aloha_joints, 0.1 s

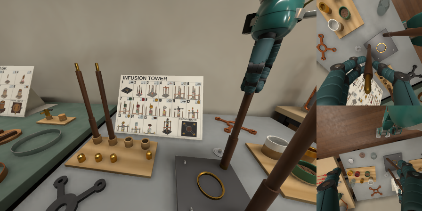R joints 20 124 20 127 -45 92 137, 250 -302 1164, 0 -1 -100, 0 100 -1, 126, tips 0 -75 146, 12 74 147, -12 74 147. L joints 108 13 -74 60 -83 92 -140, 474 -111 1024, 0 0 -100, -87 49 -1, 10, tips 0 15 145, 12 -15 146, -12 -8 145. Torso joints 483. Base. Head 15 23. Camera 198 25 1074, 89 24 -39, 27 -96 0
[1.881, 0.234, -1.296, 1.053, -1.440, 1.605, -2.448, 0.08, 0.000, 0.015, 0.145, 0.012, -0.015, 0.146, -0.012, -0.008, 0.145, 0.348, 2.167, 0.343, 2.221, -0.778, 1.600, 2.383, 1.00, 0.000, -0.075, 0.146, 0.012, 0.074, 0.147, -0.012, 0.074, 0.147, 0.483, 0.000, 0.000, 0.000, 0.269, 0.401]

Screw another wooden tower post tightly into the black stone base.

[1.891, 0.229, -1.310, 1.045, -1.419, 1.598, -1.987, 0.11, 0.000, 0.017, 0.145, 0.012, -0.016, 0.146, -0.012, -0.011, 0.146, 0.352, 2.163, 0.341, 2.222, -0.780, 1.603, 2.384, 1.00, 0.000, -0.075, 0.146, 0.012, 0.074, 0.147, -0.012, 0.074, 0.147, 0.483, 0.000, 0.000, 0.000, 0.268, 0.401]
